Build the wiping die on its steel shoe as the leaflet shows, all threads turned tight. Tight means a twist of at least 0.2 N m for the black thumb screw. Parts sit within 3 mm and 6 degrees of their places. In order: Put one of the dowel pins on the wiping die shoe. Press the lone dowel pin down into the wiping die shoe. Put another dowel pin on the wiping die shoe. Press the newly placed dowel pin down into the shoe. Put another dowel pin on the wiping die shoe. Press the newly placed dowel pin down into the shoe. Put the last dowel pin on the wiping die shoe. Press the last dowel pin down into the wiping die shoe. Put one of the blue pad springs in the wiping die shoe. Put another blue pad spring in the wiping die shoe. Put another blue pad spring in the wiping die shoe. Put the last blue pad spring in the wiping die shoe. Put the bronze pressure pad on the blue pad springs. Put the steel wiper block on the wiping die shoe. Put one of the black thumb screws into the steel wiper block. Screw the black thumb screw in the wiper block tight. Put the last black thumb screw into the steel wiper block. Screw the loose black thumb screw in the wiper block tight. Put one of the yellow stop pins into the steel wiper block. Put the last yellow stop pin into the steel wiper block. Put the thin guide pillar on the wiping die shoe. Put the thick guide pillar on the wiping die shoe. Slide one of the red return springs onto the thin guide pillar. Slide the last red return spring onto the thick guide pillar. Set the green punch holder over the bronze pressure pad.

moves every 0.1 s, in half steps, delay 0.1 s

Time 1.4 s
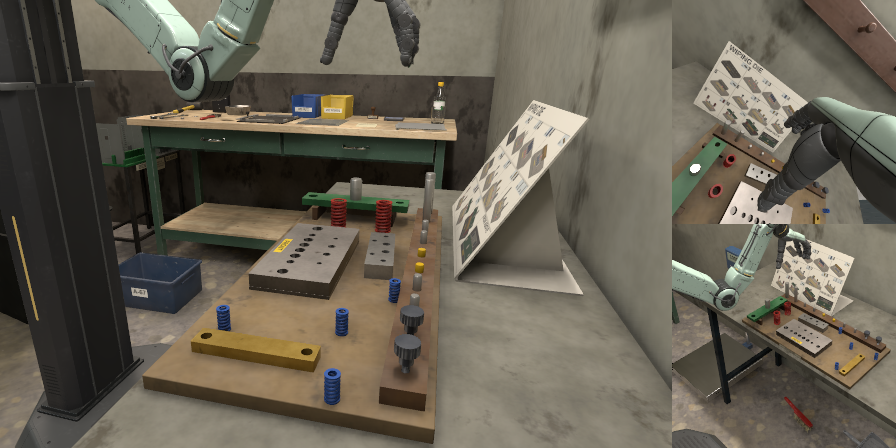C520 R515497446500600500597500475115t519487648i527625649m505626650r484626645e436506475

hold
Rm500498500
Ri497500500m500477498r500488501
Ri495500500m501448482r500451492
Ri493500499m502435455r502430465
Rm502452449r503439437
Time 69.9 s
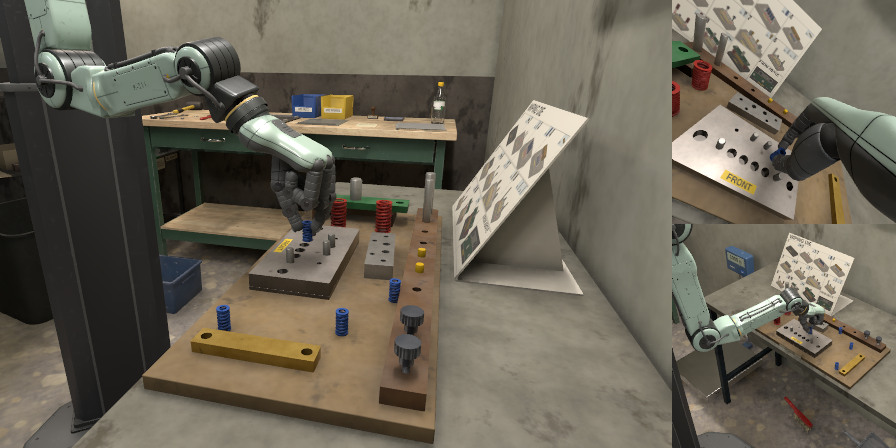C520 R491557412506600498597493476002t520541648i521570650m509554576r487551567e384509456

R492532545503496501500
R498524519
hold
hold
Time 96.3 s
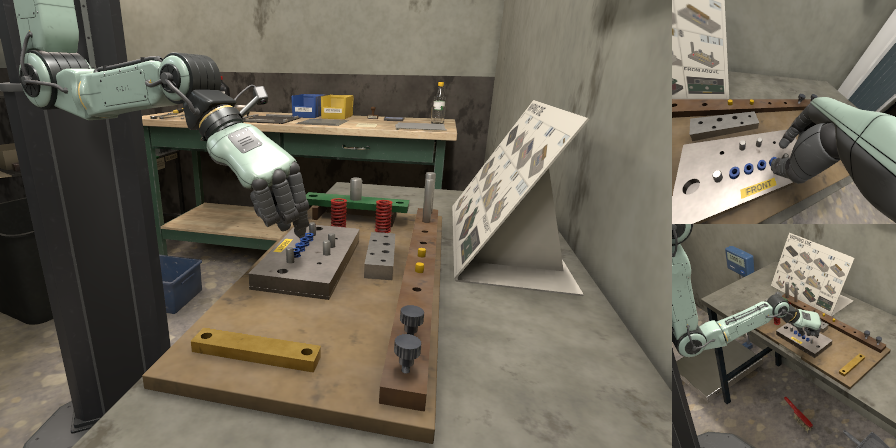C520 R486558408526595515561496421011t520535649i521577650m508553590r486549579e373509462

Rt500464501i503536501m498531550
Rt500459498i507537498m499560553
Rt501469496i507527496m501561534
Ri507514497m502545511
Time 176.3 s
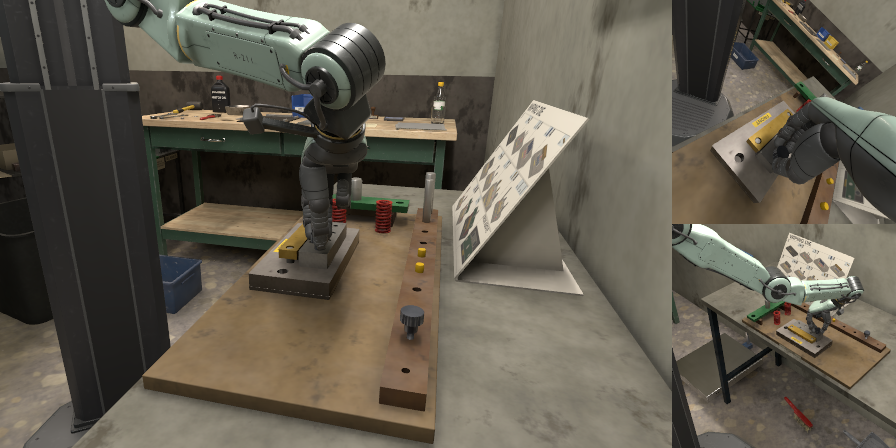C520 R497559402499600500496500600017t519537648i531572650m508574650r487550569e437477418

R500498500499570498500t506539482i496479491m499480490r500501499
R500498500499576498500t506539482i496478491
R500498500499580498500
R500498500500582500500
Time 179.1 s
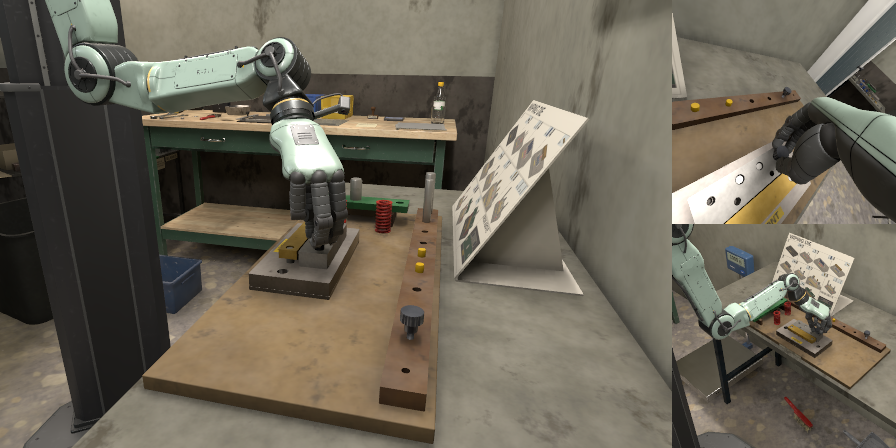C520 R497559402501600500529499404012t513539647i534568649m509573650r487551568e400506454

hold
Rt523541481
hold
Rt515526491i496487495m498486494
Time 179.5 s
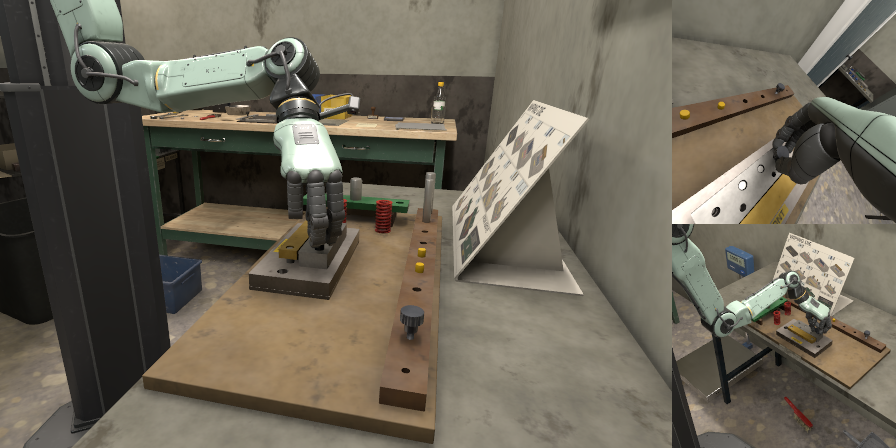C520 R497559402501600500522500402013t514539648i533568649m509573650r487551568e403505454

Rt502505499i499498499m500497499
R498498496t499500500i500501500m501500500
Rt500499500m501501500
Ri500501500
Rt501501499m500501499
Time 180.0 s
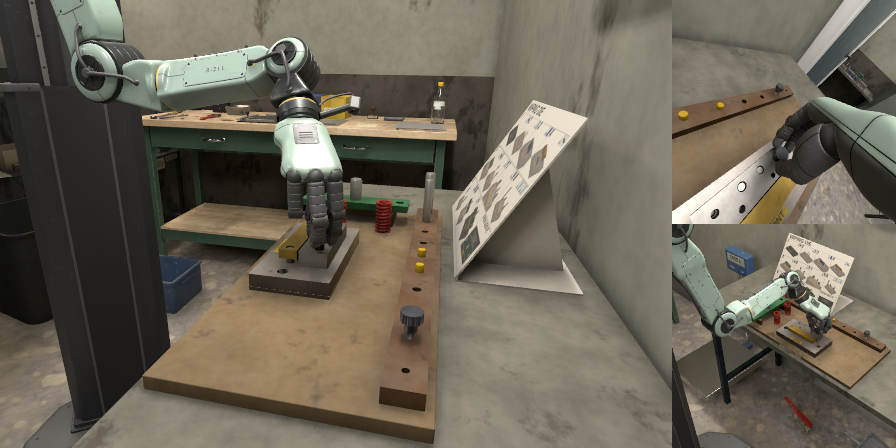C520 R497559402501600500521500402018t512535648i534570650m509574650r487551568e403505453

Rt501498499i500503500m500504500
Rt504495500i499510500m500508500r500498505
Rt506494500i499513499r500499506
Rt505497501i498508500m499503500r500499508
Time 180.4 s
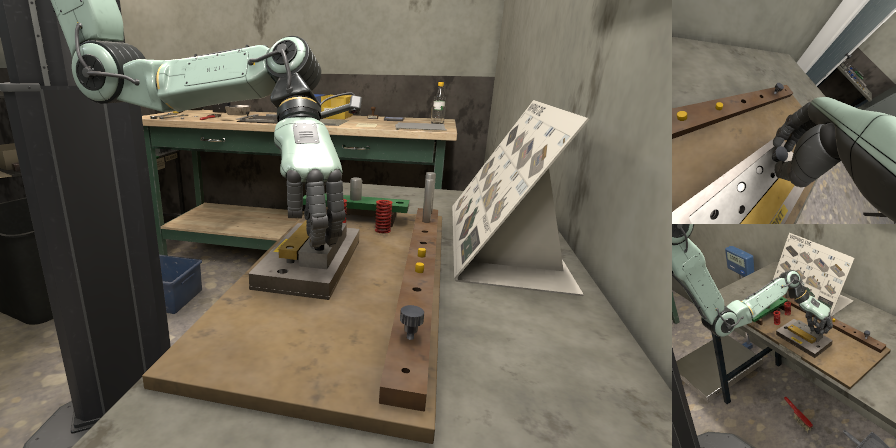C520 R497559402501600500521500402024t514533647i533574650m509578650r487551568e403505453

Rt503500501r500499507
Ri498499501r500499506
hold
hold
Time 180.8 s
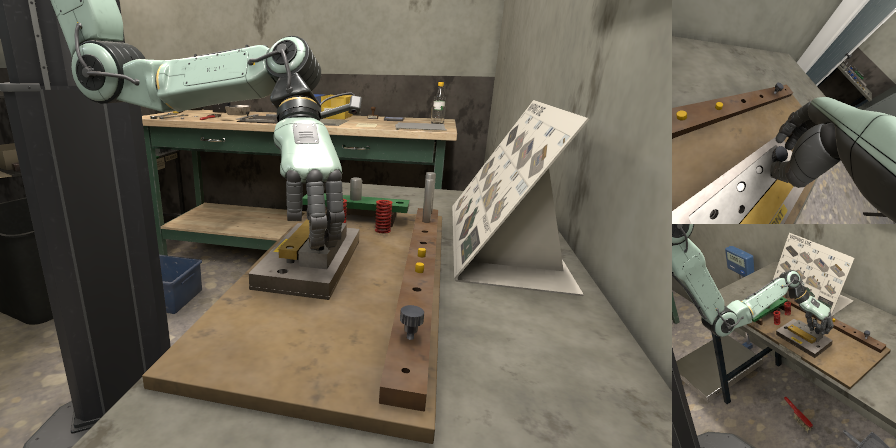C520 R497559402500600500521500402032t519530649i531582650m508581650r487549578e403505453

hold
Rt501500500
R500490500
R500472500
R508462488500496500500t500499500i500502500m500501500
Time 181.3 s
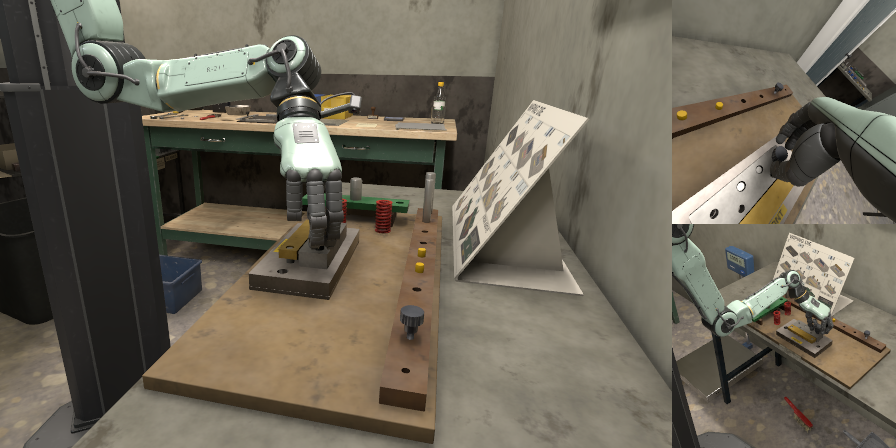C520 R497558402500600500521500402032t519531649i531581650m508581650r487549579e403505453

R525468458500484500500
R542482428500474500500
R552500412500468500500m500501500
R556512406500464500500
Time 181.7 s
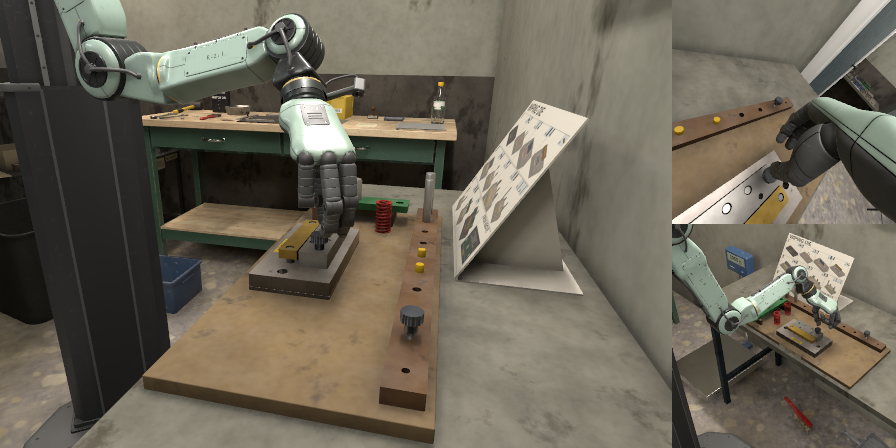C520 R502552393500600500531500405034t519530649i531583650m508582650r487549579e408503449

R557516403500462500500
R554514407499464498500
R551514415498468496500
R547514421498470496500
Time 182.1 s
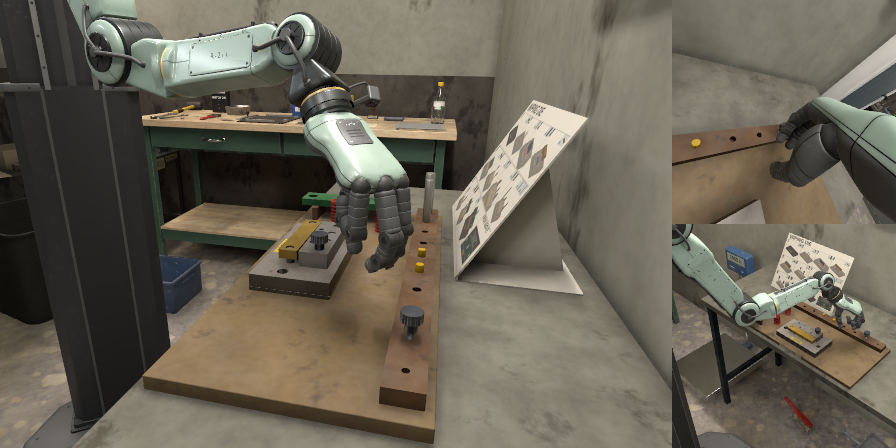C520 R516555370499600501559501419034t519530649i531583650m508583650r487549579e422494433

R541510431499474498500
R534508440499478498500
R522506461499486498500
hold
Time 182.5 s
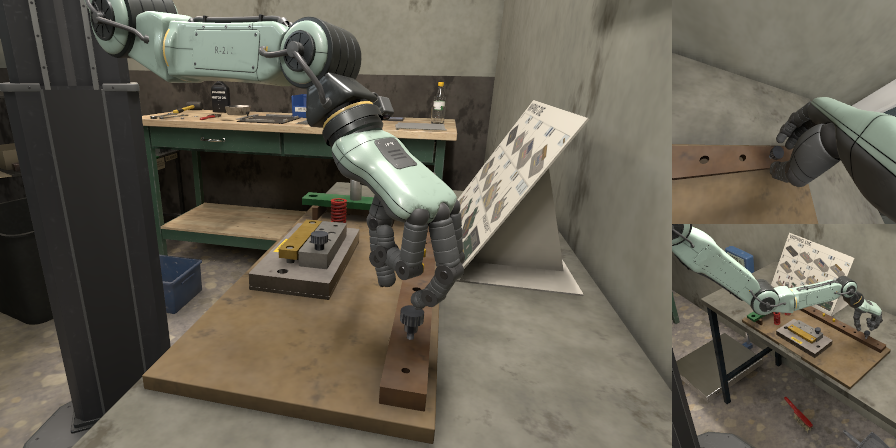C520 R525558356499600501573501431034t519530649i531583650m508583650r487549579e431484421

hold
hold
hold
hold
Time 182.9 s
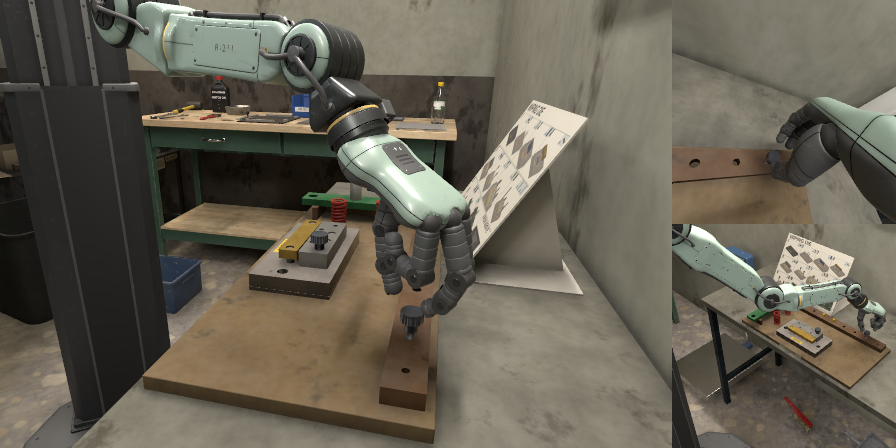C520 R525558356500600501573501432034t519530649i531583650m508583650r487549579e431484421

hold
R502502499
hold
hold
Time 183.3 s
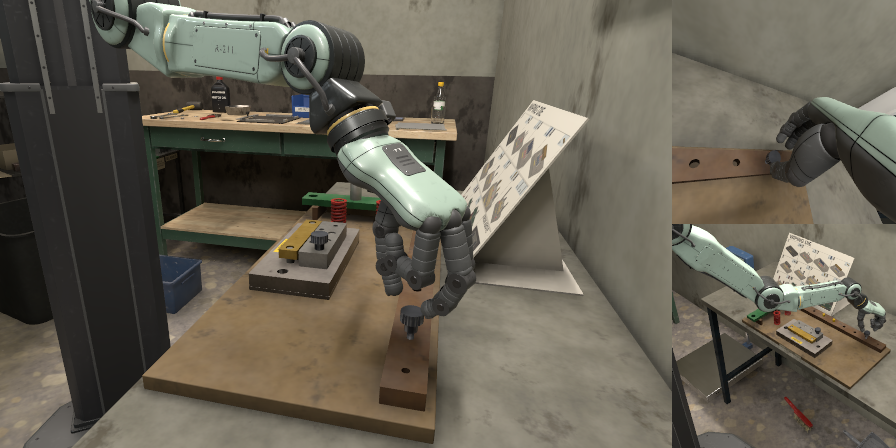C520 R525558355500600501573501432034t519530649i531583650m508583650r487549579e431484421

R499512503
R497524503t500502500i500497500m500498500
R496530502t500506500i500494500m500495500
R500528500497500499500i500494500m500495500
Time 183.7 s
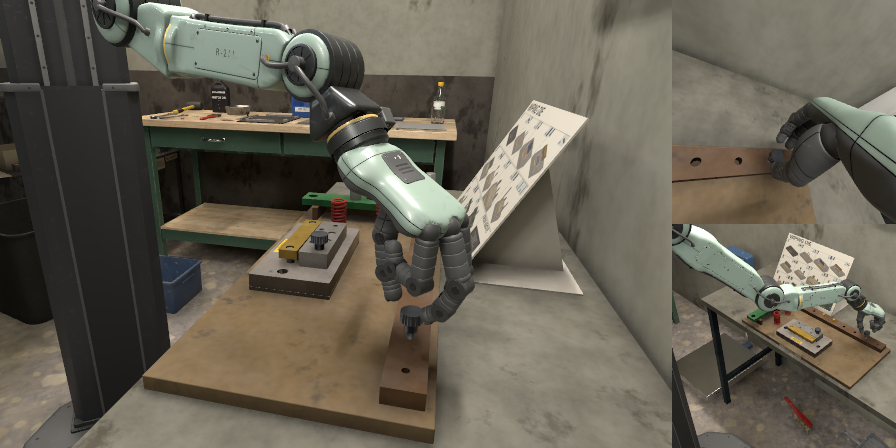C520 R525561356500600501573501432034t519530649i531583650m508583650r487549579e432483421

R500518500t500505500i500494500m500495500
Rt500504500i500494500m500495500
Rt500504500i500494500m500495500
Rt500499500i500499500m500495500
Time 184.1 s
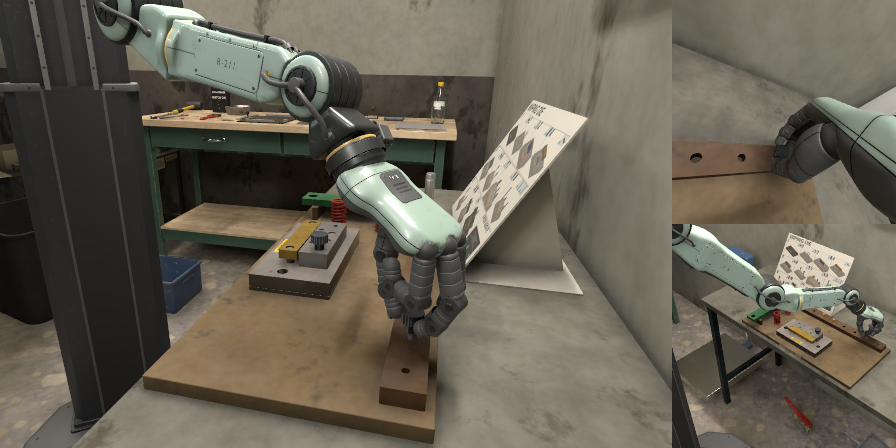C520 R525565356500600500573500432021t519536649i531575651m508576650r487549579e432483421

Rt501506499i500496499m500498499
Rt502516495i499492497m500495497r500500497
Rt502521493i498490496m500493496
Rt501519494i498491497r500500496
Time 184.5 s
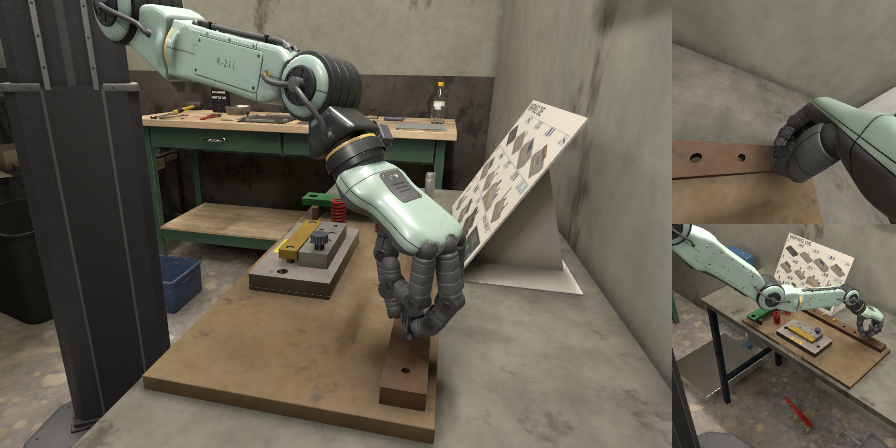C520 R525565356500600499573500432018t520536649i531573650m508574650r487549579e432483421

R500492500t501519495i498489497m499491497r500500497
R500482500t501519495r500500497
R500474500t502519494r500500497
R498468501t502520493m500491496r500500497
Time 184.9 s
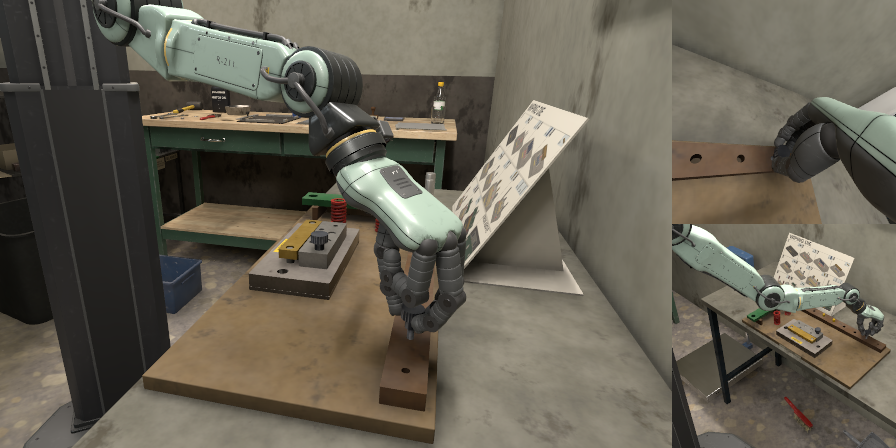C520 R525563356500600499573499432017t519538649i531573650m508574650r487549574e432483421

R495464513500496500500t502522492i498488495m500489495r500501497
R489464538500490500500t503524492i498486495m500488495r500501497
R481468559501488502500t503525491r500501497
R476478582501484502500t503526491m499488495r500501497
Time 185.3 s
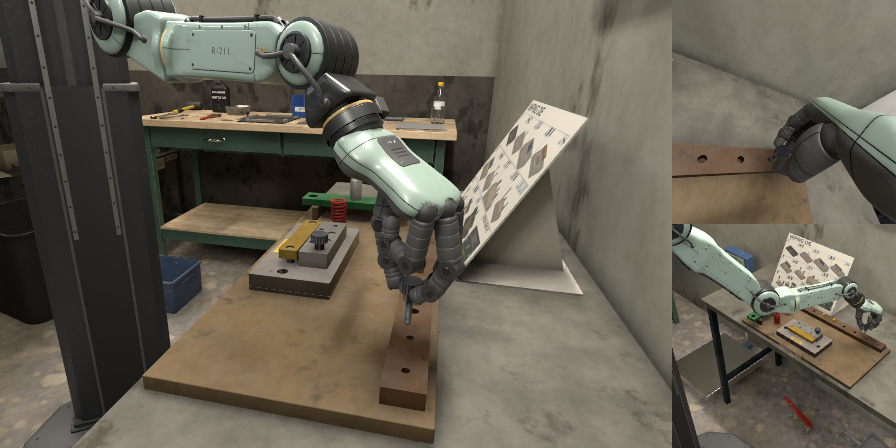C520 R523555361500600499576499435016t519538649i532572650m508574650r487550570e425491428

R473486598502480499500
R469492605502478499500
R468492607501478502500
R468492607501478502500
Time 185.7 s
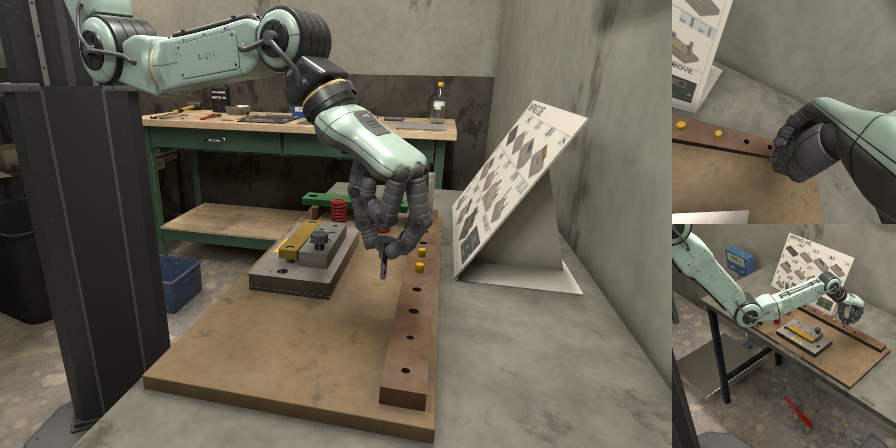C520 R517552382501600499585499447016t519538648i532572650m508574650r487551568e413500440

R470492606503478501500
R470492606503476501500
R469492605503476501500
R470492606503478501500
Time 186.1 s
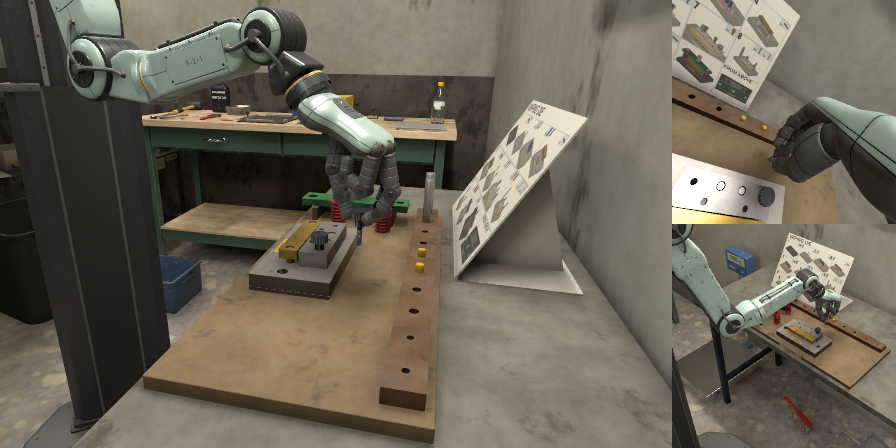C520 R511550403501600499592499461016t519538648i532572650m508574650r487551568e404504448

R471494604503478501500
R475504584501482502500
R483516559501488502500
R492514530
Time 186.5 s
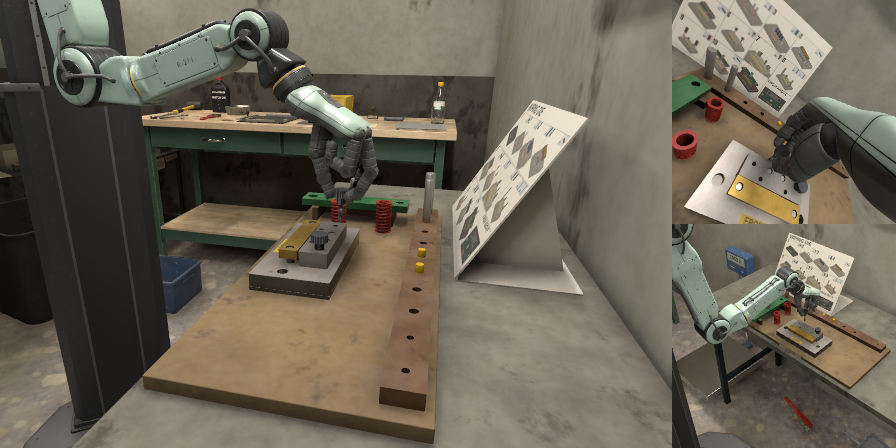C520 R504549424500600499597500475016t519538648i532572650m508574650r487551568e394507455

R498506510502498499500
hold
hold
R500498500
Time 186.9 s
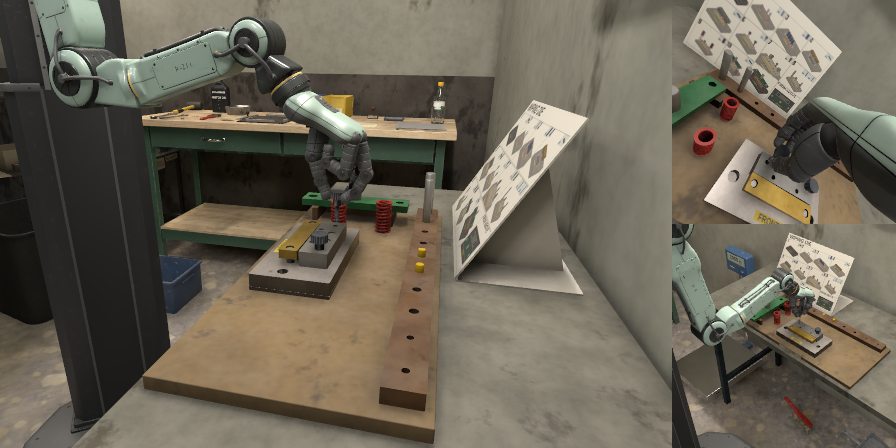C520 R503551428500600500598500478016t519538648i532572650m508574650r487551568e392508456

hold
R500498500
R500498500
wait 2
R496504502501500497500
R494510501500500496500
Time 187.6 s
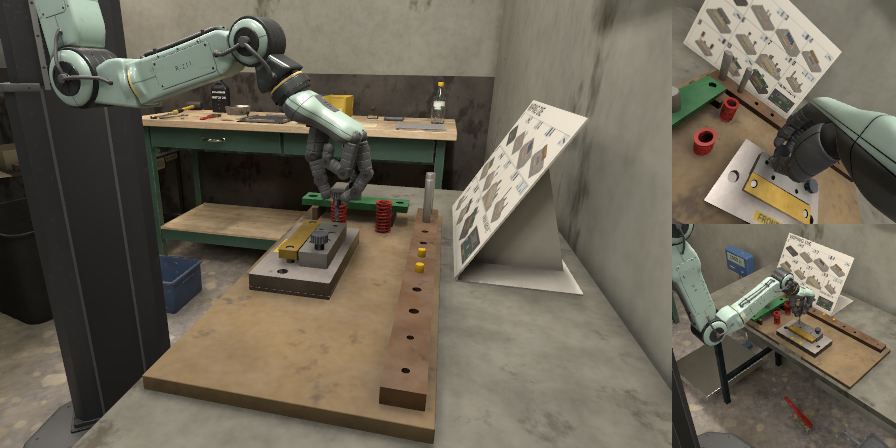C520 R503550428501600500598499478016t519538648i532572650m508574650r487551568e391508456

R496512500
R498512501
R500516500
R500522500
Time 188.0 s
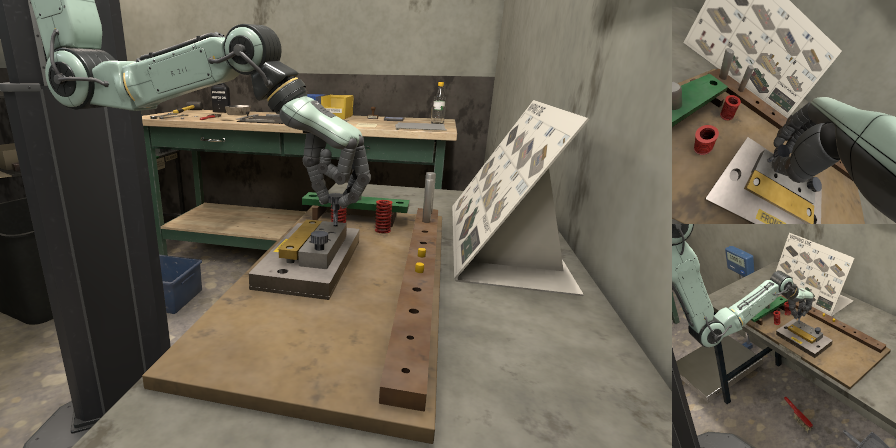C520 R503553429502600500597498478016t519538648i532572650m508574650r487551568e390508456

R500524500
R500520500
R498512501
R500504500499500498500
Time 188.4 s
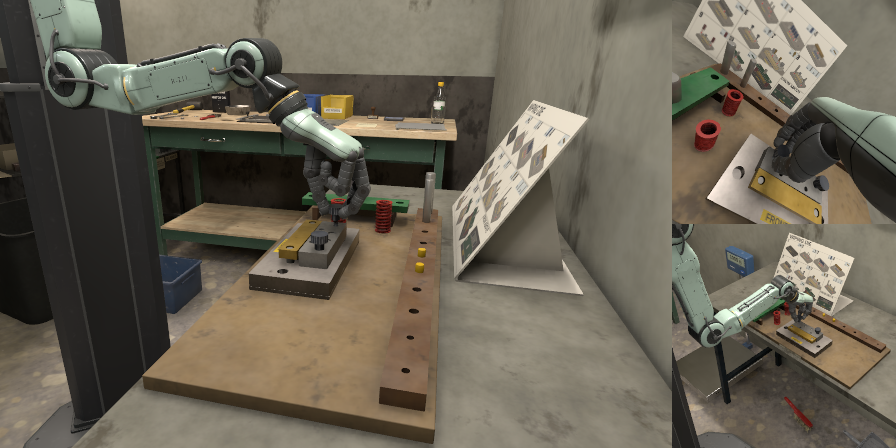C520 R503558429502600500598498478016t519538648i532572650m508574650r487551568e389508457

R500500500
hold
R500498500500502500500t504523492i496487495r499501499
R502500499502514504500t503521494i497488496m500490496
